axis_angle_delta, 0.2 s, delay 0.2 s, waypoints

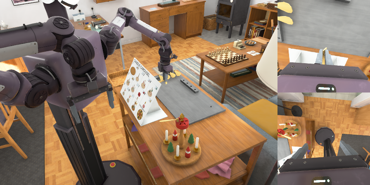R 292 -163 1242, 0 0 -100, -50 -87 0, 110. L 241 571 932, -1 0 -100, 83 -55 0, 8. Base. Camera 690 -515 1651, -43 70 -57, 88 47 -9

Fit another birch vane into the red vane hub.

right position: -0.1 0.0 0.0
left position: 4.1 -3.5 1.0; rotation: 0.00 0.01 -1.00 16.8; gripper: 0.8
base: 0.0 0.0 0.0
